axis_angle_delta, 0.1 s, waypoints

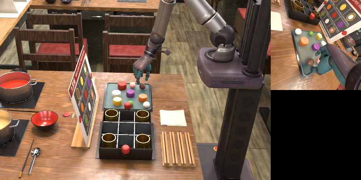R 421 -80 61, 0 0 -100, 70 71 0, 28, tips 15 17 125, 15 77 125, 7 44 74, -10 40 66, -21 39 60. Base. Camera 473 1589 1060, -1 -84 -54, -100 -1 3

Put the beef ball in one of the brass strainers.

position: 0.0 0.0 -3.1; rotation: 0.47 -0.56 0.68 0.4; gripper: 2.9; thumb: 0.0 -0.1 0.0; index: 0.0 0.0 0.1; middle: 0.0 0.0 0.0; ring: 0.0 0.1 -0.1; little: 0.0 0.0 0.0
